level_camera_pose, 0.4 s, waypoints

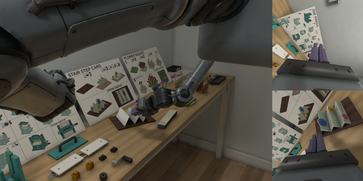R -22 494 1017, -61 56 56, 79 50 36, 6. L -311 240 656, -59 30 75, 10 -89 44, 6. Base. Camera 1396, -1 35 94, 100 3 0
R495623504439556556579550536006 L422560414441530575510411544006 B500500500

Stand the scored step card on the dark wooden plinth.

R499611500439556556579550536008 L422560414441530575510411544008
